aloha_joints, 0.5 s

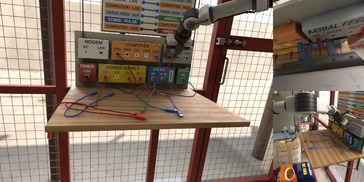R joints 92 102 -102 107 -128 48 71, 745 -404 190, 61 -41 -68, -57 -82 -2, 44. Torso joints 683. Base. Camera 254 361 231, 65 -71 -26, -72 -69 7
[1.610, 1.779, -1.788, 1.871, -2.226, 0.837, 1.236, 0.40, 0.683, 0.000, 0.000, 0.000]

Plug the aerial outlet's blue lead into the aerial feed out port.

[1.725, 1.896, -1.754, 1.954, -1.717, 0.737, 0.662, 0.40, 0.683, 0.000, 0.000, 0.000]
